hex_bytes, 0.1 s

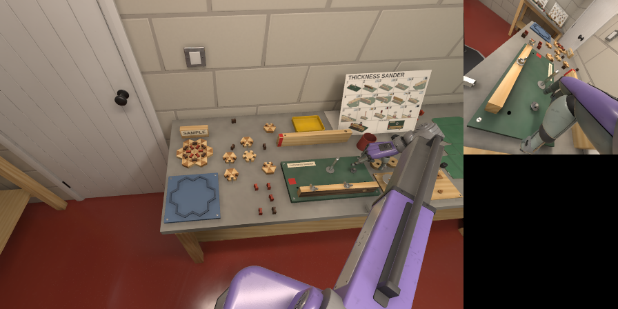R 572 752 509, 0 100 0, -99 0 15, 64, tips 15 -10 122, 15 103 118, 6 36 87, -9 32 79, -18 32 70. Base. Camera 831, 0 80 60, 100 0 0

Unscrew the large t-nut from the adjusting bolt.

8018107FA80180298169E8008287FF8007D780E800800800800800800800800800800800800
